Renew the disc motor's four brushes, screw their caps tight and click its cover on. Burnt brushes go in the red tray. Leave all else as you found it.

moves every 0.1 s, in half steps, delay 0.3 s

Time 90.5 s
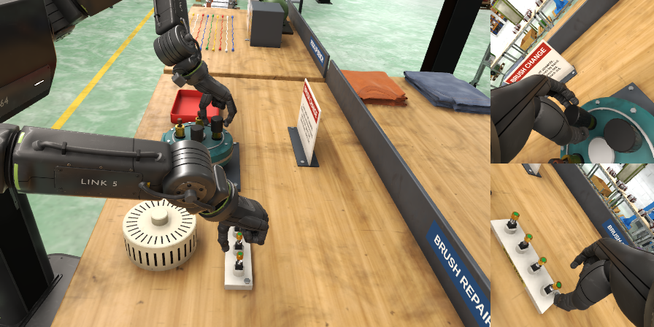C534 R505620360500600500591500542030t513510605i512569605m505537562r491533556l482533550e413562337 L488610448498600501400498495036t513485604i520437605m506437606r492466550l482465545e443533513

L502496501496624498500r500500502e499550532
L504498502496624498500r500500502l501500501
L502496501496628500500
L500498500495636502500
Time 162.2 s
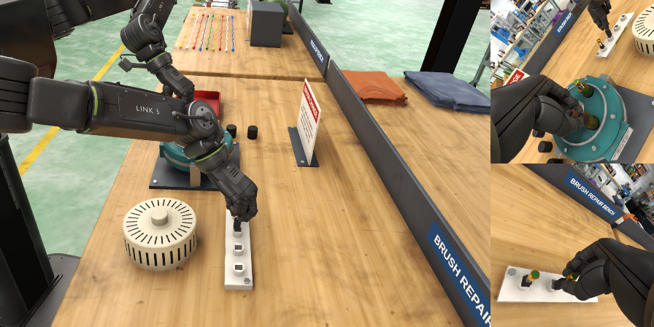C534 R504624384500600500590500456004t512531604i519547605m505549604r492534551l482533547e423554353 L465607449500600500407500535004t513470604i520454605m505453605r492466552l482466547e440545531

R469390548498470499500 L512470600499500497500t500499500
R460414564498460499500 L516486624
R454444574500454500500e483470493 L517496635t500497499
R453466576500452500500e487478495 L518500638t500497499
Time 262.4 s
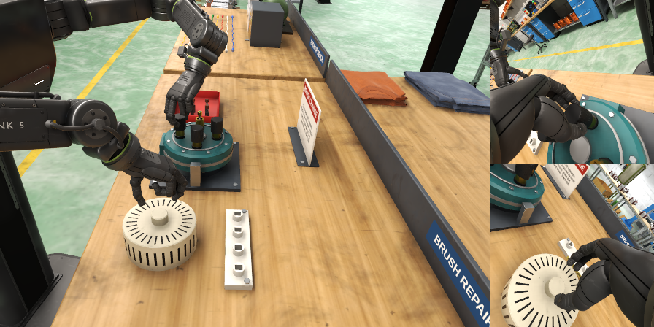C534 R466614379500600500591500542046t512510604i520568605m506569605r491533556l482532550e389550322 L465610449500600500552500586027t512480605i520440606m504441605r492464547l482465542e443558531

L494498500498370499500i500501500m500501500r500501503l500501503e474446515
L494496498498372499500m500501500r500500502l501502503e492476503
L497496497496368498500r500500502l501501502
L501496498497362497500r500500502l501501502
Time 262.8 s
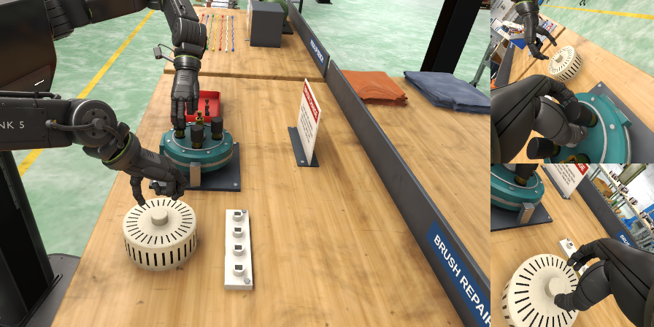C534 R466614379500600500591500542046t512510604i520568605m506569605r491533556l482532550e389550322 L466610449500600502490498599037t512485604i520435605m505435605r492466550l482466545e437551538

L503494497496356494500e542480425
L502494496498354495500r500500502e545444387
L502496496500352496500l500499501e534404352
L498496499502354496500e511378324
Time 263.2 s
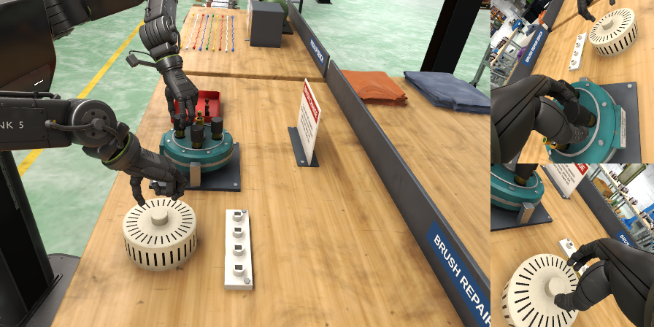C534 R466614379500600500591500542046t512510604i520568605m506569605r491533556l482532550e389550322 L465610449498600502432497574036t513485605i520437605m505436605r492466553l482468548e437547537

L499496502503352497500e485376312
L498496504505352498500t500497500i500502500m500502500e467390310
L500494504505352498500t500495500i500505500m500505500e453414318
L499494502503356499500t500495500i500505500e460450347
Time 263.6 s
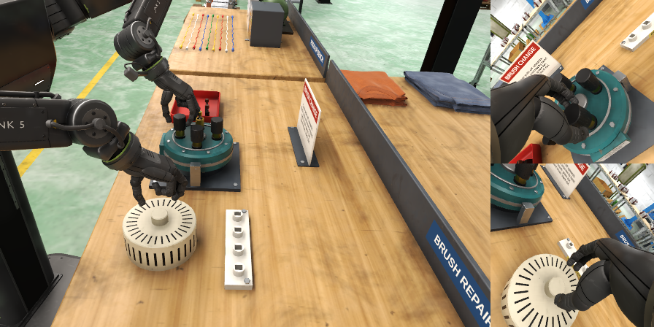C534 R466614379500600500591500542046t512510604i520568605m506569605r491533556l482532550e389550322 L465610449498600499400498500036t513485605i520437605m505436605r492466555l482468549e443535516

L498494499501394498500t500495500i500504500m500505500
L499496497501444498500t501494498i500501499m500501499
L499498502500518500500t502485496i499505498m500504498r500500498l500500498
L498500504500580500500t503477492i499511497m500509496
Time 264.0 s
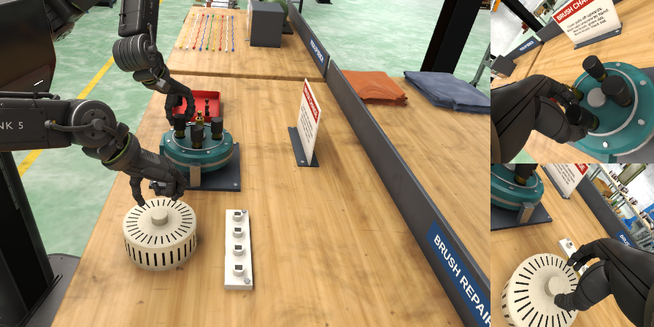C534 R466614379500600500591500542046t512510604i520568605m506569605r491533556l482532550e389550322 L465610449499600500441500420029t512482605i520441605m505440605r492466555l482467550e437519487

L498498504500622500500t503476492i499511497m500510496r500500497e497486575
L498498504500640500500t502474491i499511497m500510496l501500498e505502608
L498498504500646500500m500510497r500500498e511520635
L497500501499646502500r500500498l501499498e521558667
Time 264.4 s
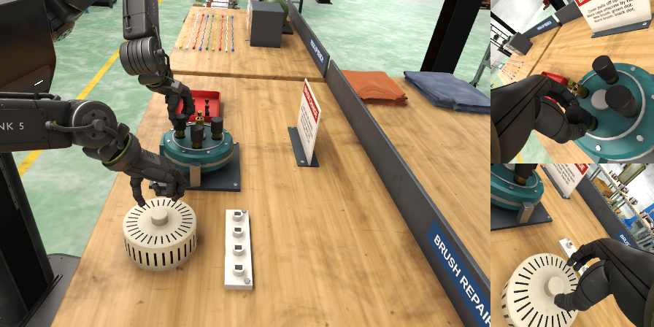C534 R466614378500600500591500542046t512510604i520568605m506569605r491533556l482532550e390550322 L465610449500600500447500415024t513479604i520443604m505443604r492466554l482467548e435518484

L497498501500648500500m500509497r500500498l500500498e523598689
L497498503498646499500t501477493i498509498m500509497r500500498l500500498e511630696
L498500504499646497500t501481494i499508498m500508497r500500498l500500498e492624670
L498500506499646497500t501484495i499507498m500506498r500499498e478602630
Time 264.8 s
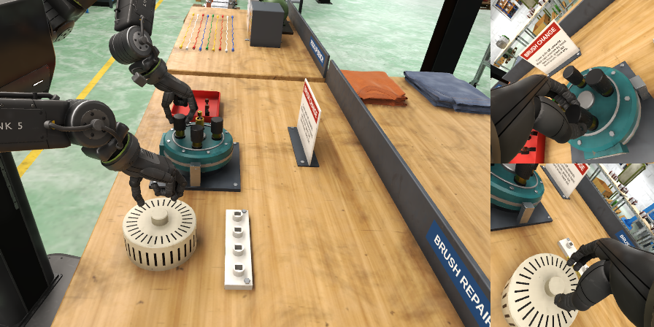C534 R466614379500600500591500542046t512510604i520568605m506569605r491533556l482532550e390550322 L465610449499600500402499479023t513479604i520444605m505443604r492466551l483467546e436519504

L498500504498640499500t500487497i499506499m500505499l500499499
L501500503496632498500t500489497m500506498e489558552
L502500501496628498500t500484495i498511497m500510496r499499499e507580531
L501500503496630500500t501482494m500511496l500499499
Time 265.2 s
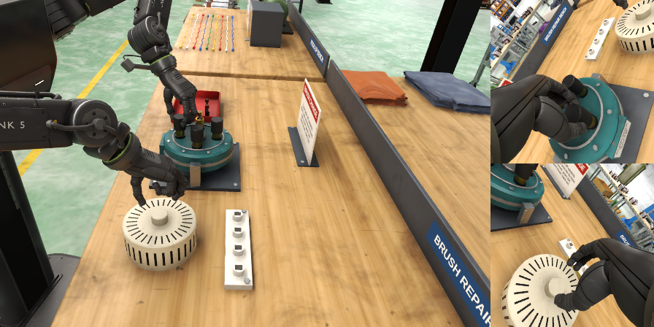C534 R466614379500600500591500542046t512510604i520568605m506569605r491533556l482532550e389550322 L465610449498600502419498558024t513478604i520442605m505442605r492466549l482467544e436538532

L501500503496638500500t501478492i499512496m500511496
L499498502495644502500t501477492i499513496r500499499
L497498501495626502500t500487496i499508498m500507498
L497498501495582502500t500499500i499501500m500501500r500500501
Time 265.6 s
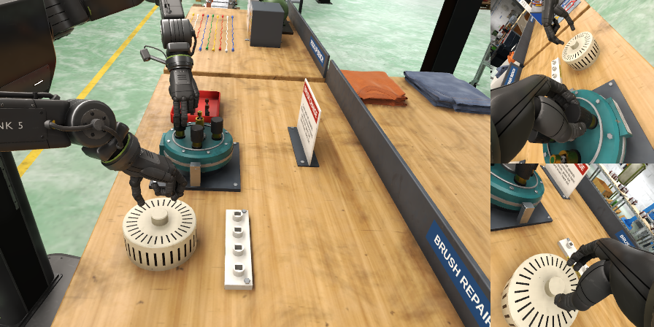C534 R466614379500600500591500542046t512510604i520568605m506569605r491533556l482532550e389550322 L465610449500600503480497598024t513478604i520442605m505442604r492465548l482466543e436549539

L497498501497520501500t500501500i499499500m500499500r500501501l500500501
L497498501500448500500t500501500i499498500m500498500e483488525
L497500503500398500500t500502500i500498500m500498500e465468548
L497498503500370500500t500502500i500498500m500498500
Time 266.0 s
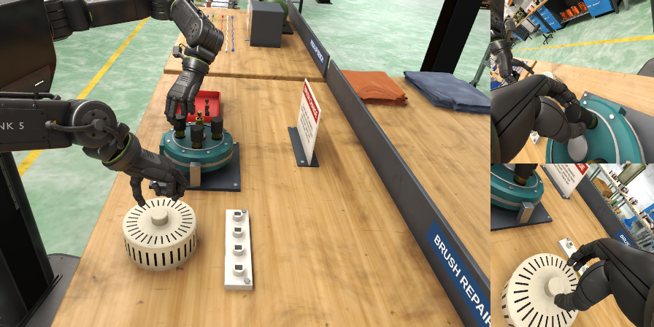C534 R466614379500600500591500542046t512510604i520568605m506569605r491533556l482532550e389550322 L465610449500600501548499588024t513478604i520442605m505442604r492464547l482465543e442559532

L497498501498364499500t500503500i500497500m500497500
L496498498496368498500
L494496498496372498500e492470499
L497496497496368498500t500502500i500501500m500501500r500500501l500501501
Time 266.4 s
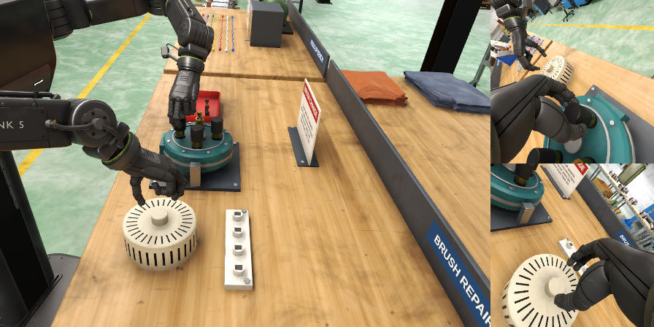C534 R466614379500600500591500542046t512510604i520568605m506569605r491533556l482532550e389549322 L465610449500600502508498600030t513481604i520438605m505438605r492465548l482465543e438555538

L499494497497360497500i500501500l500501503
L502494496497354497500m500501500r500501505e542464416
L502494496498354495500l501501504e541424376
L501496498500354496500m500499500r500500503e527388342
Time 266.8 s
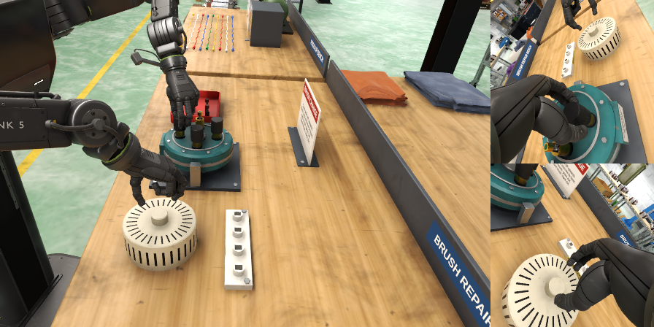C534 R466614379500600500591500542046t512510604i520568605m506569605r491533556l482532550e390550322 L465611449498600502438497579034t513483604i520437605m505437605r492465548l482465544e436548539

L500496500502354496500r500500502l501501502e506374320
L499496502503352497500r500500502l500500501e483378308
L498496504505352498500t500498500i500502500m500502500r500500502l500500502e463396309
L498496504505352498500t500496500i500504500m500504500e455424323
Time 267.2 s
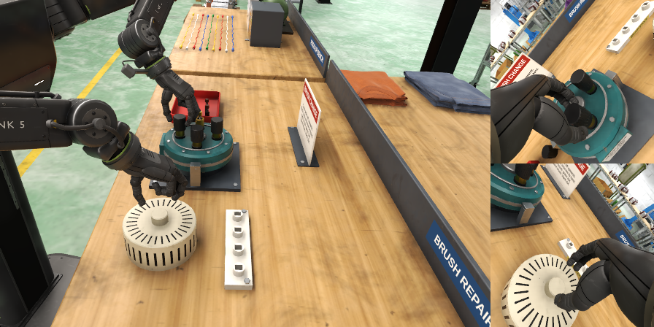C534 R466614379500600500591500542046t512510604i520568605m506569605r491533556l482532550e389550322 L465610449498600499400498508034t512484604i520437605m505438605r492466553l482467548e442539522

L499494502503360499500i500504500e461458354
L498494499501400498500t500496500i500504500m500504500
L498496499500444500500t501497500i500501500m499500500
Lt501489498i499503499m500503499r500500499l500500498
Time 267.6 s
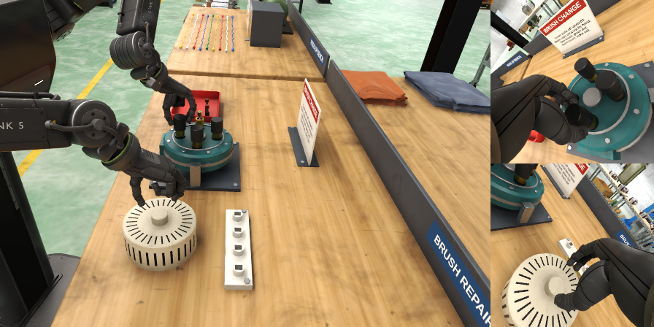C534 R466614379500600500591500542046t512510604i520568605m506569605r491533556l482532550e389550322 L465610449499600500420499440033t513483604i520438605m505438605r492466555l482467550e438521492

Lt502481494i499508497m500507497r500500497
Lt503479493i499509497m500508497l501500498
Lt503477492i499510497m500508497r500500498l501500498
L498498504500526500500t503477492m499509497r500500498
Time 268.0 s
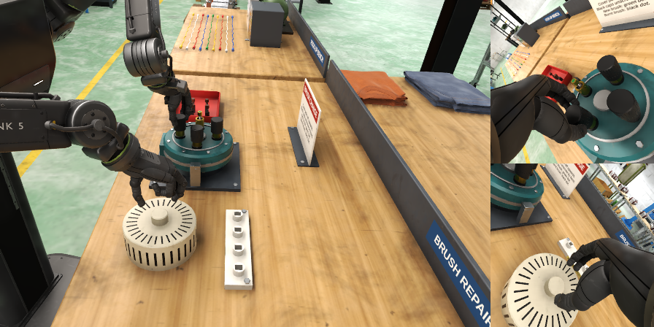C534 R466614379500600500591500542046t512510604i520568605m506569605r491533556l482532550e390550322 L465610449500600500463500407026t512480604i520442605m505441605r492466555l482467550e435519481

L500498504500570500500r500500498l500500498e486480522
L498498504500610500500r500500498l500500498e492482560
L498498504500634500500t502477492r500500498
L498500504500644500500r500500498l500499498e512512626
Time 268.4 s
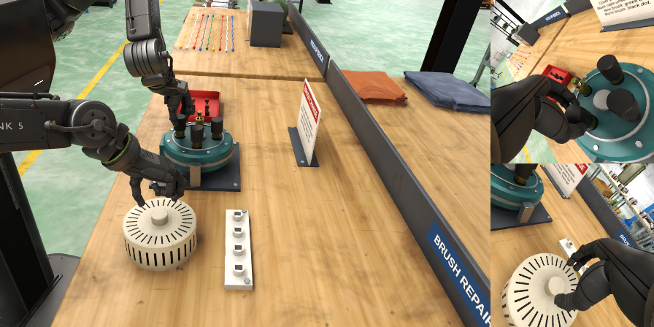C534 R466614378500600500591500542046t512510604i520568605m506569605r491533556l482532550e389550322 L465610449500600500462500408023t512478604i520443604m505443604r492466552l483467547e435519481

L498500504499648502500e526550665
L497500501497648501500e532596698
L497500501498646499500t501478492m501507497r500499499l500499499e523628705
L498498504496646498500e499632684
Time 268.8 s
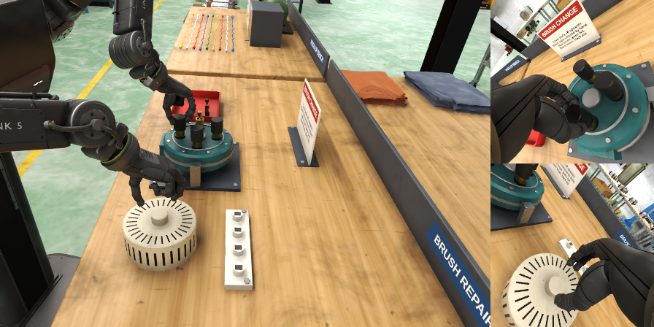C534 R465614378500600500591500542046t512510604i520568605m506569605r491533556l482532550e390550322 L465610449500600500418500443023t513479604i520443604m504444604r492466550l482467545e434516493

L498500504499646497500e482610646
L498500504499642497500t501478492m500509497r499499499l500499499
L499500502497634497500e482550560
L501498503496626498500e497566538
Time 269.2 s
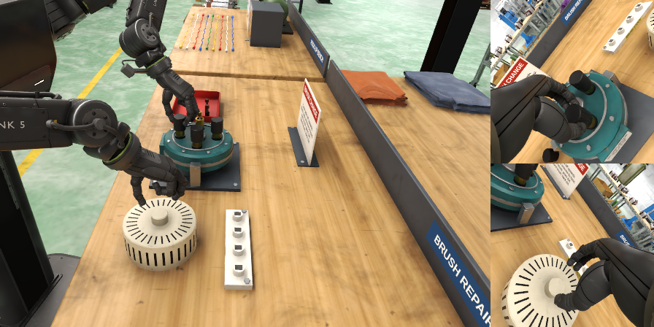C534 R466614379500600500591500542046t512510604i520568605m506569605r491533556l482532550e389550322 L465610449498600501403498523023t513478604i520443604m505443604r492466548l482465544e438533524

L501498503496626500500
L501500503496632500500
L500500500495640502500
L498498499495640502500t500484495i499510498m500509498
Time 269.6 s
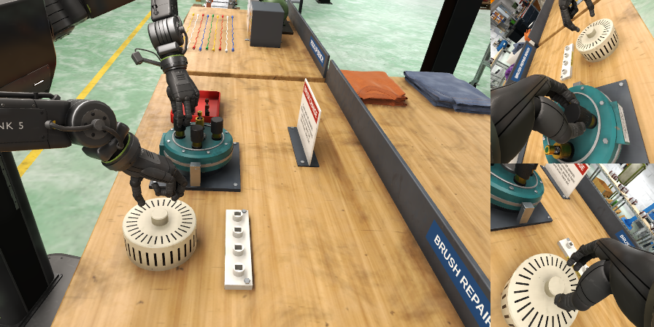C534 R466614379500600500591500542046t512510604i520568605m506569605r491533556l482532550e389550322 L465610449499600503456497590023t512477603i520442604m505442604r491465547l482464543e435543538

L498498499495604502500t500494498i499504499m500503499
L497498501495554502500t500501500i500499500m500499500
L497498501497482501500t500501500
L497498503500420500500t499501500i500498500m500498500e470472542
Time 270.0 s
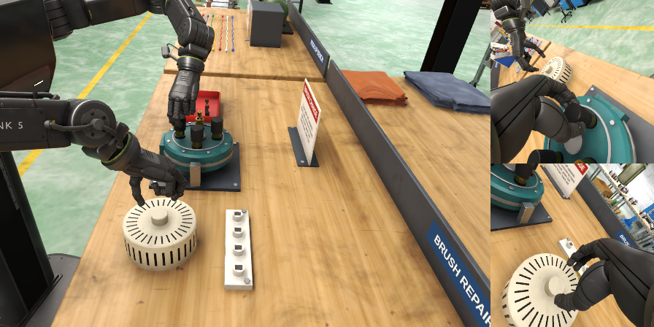C534 R466614379500600500591500542046t512510604i520568605m506569605r491533556l482532550e389550322 L465610449501600502530498596023t513477603i520442605m505442604r491465547l482464543e440556535

L497500503503382499500t499501500i500498500m500498500
L497498501501368498500t500502500i500497500m500497500
L496498500498370499500t500502500
L496496498496372498500i500498500
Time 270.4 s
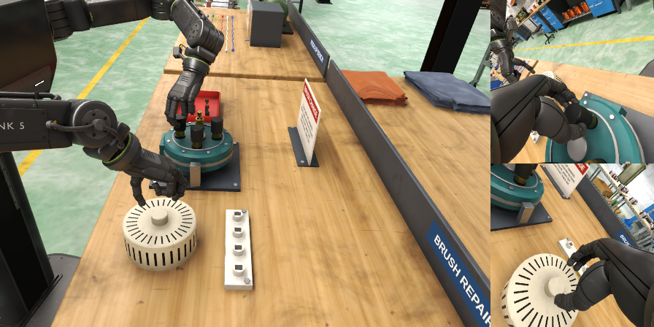C534 R466614379500600500591500542046t512510604i520568605m506569605r491533556l482532550e389550322 L466610449500600501536499593028t513479604i520440605m505440604r491465547l482464543e441557534

L494496498496372498500t500503500i499500500m500501500r500500501l500500501
L497496497496366498500i500501500r500501504l500502504
L499496497497358497500t500503501m500500501r500501503l500501503
L502494496497354497500r501502503l501502504e545468402
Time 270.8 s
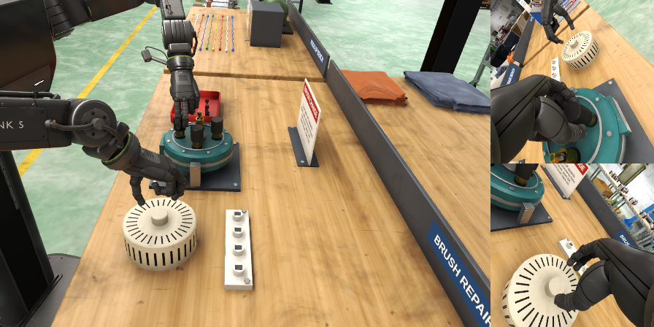C534 R466614379500600500591500542046t512510604i520568605m506569605r491533556l482532550e389550322 L465611450499600502463498593032t512481604i520437605m505437604r491465547l482464543e435547539

L502496496500354496500r500502503e539426365
L499496497502354496500r500501503l501501502e520392333
L500498500503354497500l500500501e494378311
L499496502503352497500l500500501e473388306
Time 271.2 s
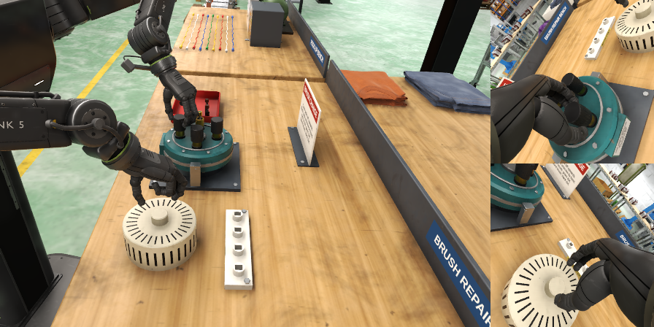C534 R466614379500600500591500542046t512510604i520568605m506569605r491533556l482532550e389550322 L465611449498600501413498549035t512484604i520437605m505437605r491466550l481466546e439543531

L498494504503352497500t500495500i499504501m500505500r500499502l500500502e461414319
L498494504503352497500e459446338
L497496501503374499500t500495500i500504500m500505500e467472371
L498496499501416498500t501497499i500501499m500500499
